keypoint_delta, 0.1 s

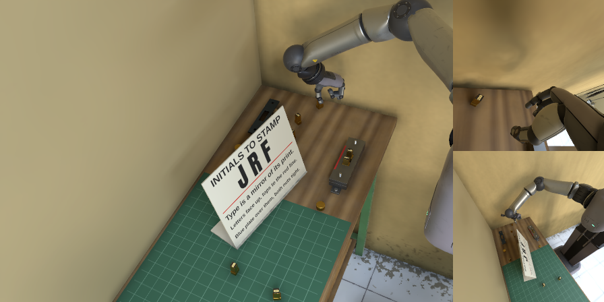R 172 920 989, 0 100 0, 98 0 17, 25, tips 13 13 104, 13 66 105, 6 36 62, -8 34 56. Base. Camera 1023, -10 74 66, 99 13 0

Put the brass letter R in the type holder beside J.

R488508561504499487496499510t500500500i500499500m500501500r499500500 B500500500
